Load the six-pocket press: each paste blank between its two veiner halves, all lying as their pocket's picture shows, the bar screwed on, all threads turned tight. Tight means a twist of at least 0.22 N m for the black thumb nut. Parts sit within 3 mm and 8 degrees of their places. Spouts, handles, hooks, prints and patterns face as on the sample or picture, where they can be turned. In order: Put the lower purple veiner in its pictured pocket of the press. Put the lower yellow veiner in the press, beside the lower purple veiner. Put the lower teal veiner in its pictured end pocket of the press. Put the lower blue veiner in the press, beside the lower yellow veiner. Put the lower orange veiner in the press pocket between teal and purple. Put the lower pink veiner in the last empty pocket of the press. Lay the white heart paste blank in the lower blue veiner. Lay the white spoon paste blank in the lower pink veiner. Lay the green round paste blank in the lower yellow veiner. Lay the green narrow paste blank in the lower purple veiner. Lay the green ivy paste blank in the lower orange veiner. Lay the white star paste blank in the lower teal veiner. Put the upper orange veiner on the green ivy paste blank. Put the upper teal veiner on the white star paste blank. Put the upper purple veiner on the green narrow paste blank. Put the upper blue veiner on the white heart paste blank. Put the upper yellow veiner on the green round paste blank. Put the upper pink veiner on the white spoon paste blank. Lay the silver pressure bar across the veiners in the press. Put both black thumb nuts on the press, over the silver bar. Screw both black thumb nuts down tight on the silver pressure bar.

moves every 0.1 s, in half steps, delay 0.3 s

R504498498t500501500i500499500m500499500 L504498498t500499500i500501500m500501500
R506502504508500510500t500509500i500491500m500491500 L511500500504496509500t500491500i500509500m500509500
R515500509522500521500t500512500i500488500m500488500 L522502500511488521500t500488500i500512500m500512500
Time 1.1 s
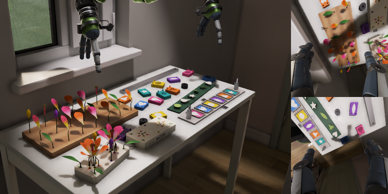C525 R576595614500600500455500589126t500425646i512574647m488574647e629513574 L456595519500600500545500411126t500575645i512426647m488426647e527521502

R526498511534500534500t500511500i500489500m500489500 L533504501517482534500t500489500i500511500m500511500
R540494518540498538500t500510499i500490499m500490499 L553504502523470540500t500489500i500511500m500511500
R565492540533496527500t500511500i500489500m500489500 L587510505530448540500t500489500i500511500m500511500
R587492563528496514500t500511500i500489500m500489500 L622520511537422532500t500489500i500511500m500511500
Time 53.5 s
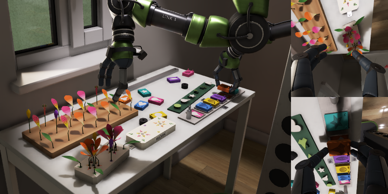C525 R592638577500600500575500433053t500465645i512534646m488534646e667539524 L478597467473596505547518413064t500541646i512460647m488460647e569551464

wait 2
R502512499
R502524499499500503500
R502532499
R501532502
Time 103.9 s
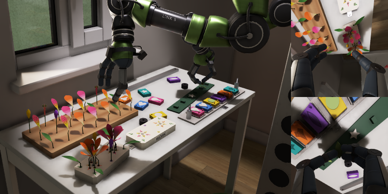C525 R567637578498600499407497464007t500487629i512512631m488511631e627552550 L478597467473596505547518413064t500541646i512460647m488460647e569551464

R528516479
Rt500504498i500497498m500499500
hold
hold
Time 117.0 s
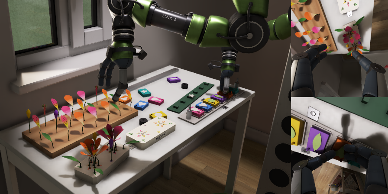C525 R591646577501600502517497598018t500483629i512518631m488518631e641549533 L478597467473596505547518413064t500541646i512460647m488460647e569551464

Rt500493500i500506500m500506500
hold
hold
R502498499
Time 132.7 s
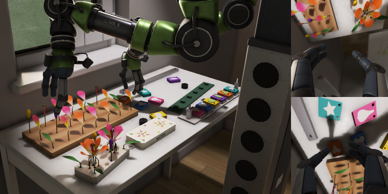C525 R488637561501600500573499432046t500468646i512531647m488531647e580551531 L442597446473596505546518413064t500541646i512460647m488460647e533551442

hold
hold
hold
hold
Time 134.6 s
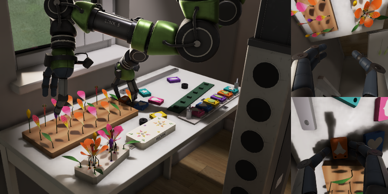C525 R483648560500600500581500442046t500468646i512531647m488531647e570549533 L442597446473596505546518413064t500541646i512460647m488460647e533551442

R502496499t500512497i500490498m500490498
R502482499t500514496i500489497m500489497
R504464500500502500500t500511497i500491498m500491498
R513442501500512500500t500508498i500493498m500493498
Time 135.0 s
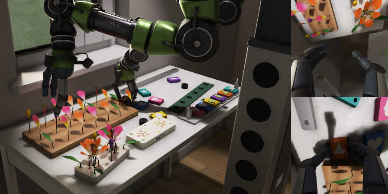C525 R483648560500600500581500442036t500473645i512526646m488526647e570549533 L442597446473596505546518413064t500541646i512460647m488460647e533551442

R528428504500530500500t500506499i500495499m500495499
R552442504500560500500t500505499i500496499m500496499
R575464508500588500500t500504499
R593484511500610500500i500497499m500497499
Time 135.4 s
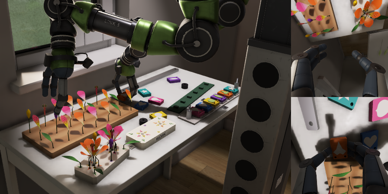C525 R484642560500600500579500439035t500474645i512525647m488526646e573549532 L442597446473596505546518413064t500541646i512460647m488460647e533551442

R603494513501622502500t500504499
R608496513503630501500
R608498515502632499500t500506499i500495499m500496499
R610498514502634499500m500495499
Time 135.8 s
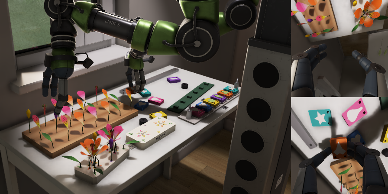C525 R495636561500600499544499410036t500473645i512526647m488526646e582551530 L442597446473596505546518413064t500541646i512460647m488460647e533551442

R612498513501632497500t500507498i500494499
R612498513501632497500m500494499
R612498513499632498500
R612500513499634498500t500505499m500495499
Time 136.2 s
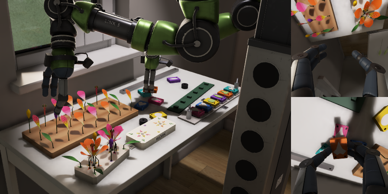C525 R512636563499600500473500404036t500473645i512526646m488526646e587551529 L442597446473596505546518413064t500541646i512460647m488460647e533551442

R613500511499634498500i500495499
R611498512500632500500
R613498511501632502500
R611498512503632507500t500505499
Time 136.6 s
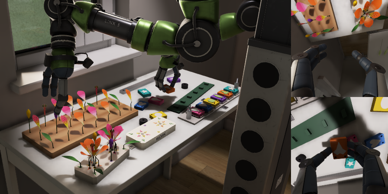C525 R530636565499600500416499446035t500474645i512526647m488526646e592552528 L442597446473596505546518413064t500541646i512460647m488460647e533551442

R613498511505632511500
R613498511505632511500m500496499
R611498512503632507500i500496499
R611498510500632504500
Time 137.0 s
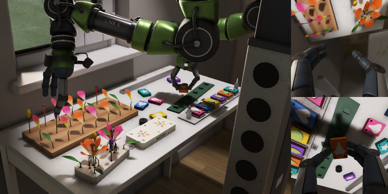C525 R547636567497600502401497516036t500473645i512526647m488526646e598551525 L442597446473596505546518413064t500541646i512460647m488460647e533551442

R609498511497632503500
R609498511496632502500
R609498512496632500500
R609498512494632500500
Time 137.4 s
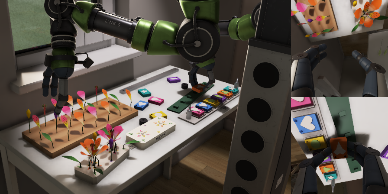C525 R565636570495600506438492578036t500473645i512526647m488526646e603550515 L442597446473596505546518413064t500541646i512460647m488460647e533551442

R609498512494630500500
R601498512492620501500
R591498509491606499500
R568498508493580499500
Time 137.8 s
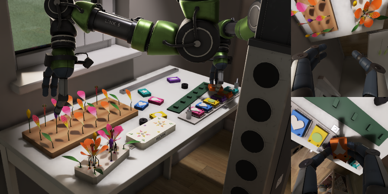C525 R582635572499600505506495600036t500473645i512526647m488526646e597549507 L442597446473596505546518413064t500541646i512460647m488460647e533551442

R547500504496556500500
R527500502
hold
hold
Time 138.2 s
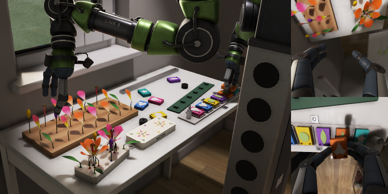C525 R596635573500600501558499581036t500473645i512526647m488526646e589549508 L442597446473596505546518413064t500541646i512460647m488460647e533551442

hold
hold
hold
hold
R489502509500502500500
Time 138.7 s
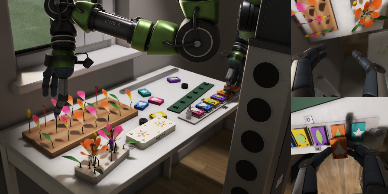C525 R598635573500600501565500576036t500473645i512526647m488526646e587549509 L442597446473596505546518413064t500541646i512460647m488460647e533551442

R477504518
R473510524498504501500
R475516523
R483524516
R490526508500502500500
R496524502
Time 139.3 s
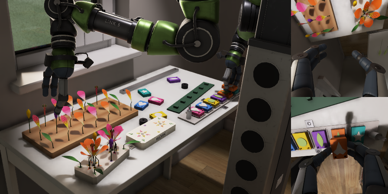C525 R595636575500600500566500575036t500473645i512526647m488526646e589550510 L442597446473596505546518413064t500541646i512460647m488460647e533551442

R500520500
hold
hold
hold
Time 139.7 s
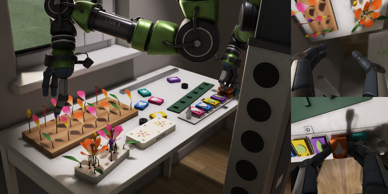C525 R593640577500600499567500574036t500473645i512526647m488526646e590550513 L442597446473596505546518413064t500541646i512460647m488460647e533551442

hold
Rt500503499i500497499m500497499
Rt500501500i500499500m500499500
R500498500t500499500i500501500m500501500
Rt500498500i500502500m500502500
Rt500497500i500504500m500504500
Rt500496500i500505500m500505500
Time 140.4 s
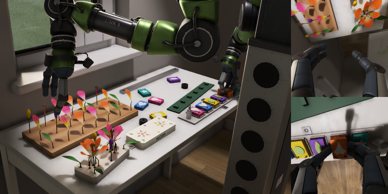C525 R593641578500600500567500574037t500473645i512526647m488526647e590550514 L442597446473596505546518413064t500541646i512460647m488460647e533551442

Rt500488500i500512500m500512500
Ri500511500
hold
hold
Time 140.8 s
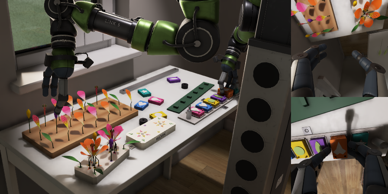C525 R593641578500600500567500574045t500469645i512530647m488531647e590550514 L442597446473596505546518413064t500541646i512460647m488460647e533551442

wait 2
R501496497
R501484497
R499468498500498500500
R485458500500494500500
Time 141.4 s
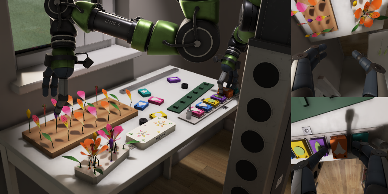C525 R593641578500600500567500574064t500459645i512540647m488540647e590550514 L442597446473596505546518413064t500541646i512460647m488460647e533551442

R466456501500486500500
R431468501500472500500
R397480502500460500500
R371488502500448500500
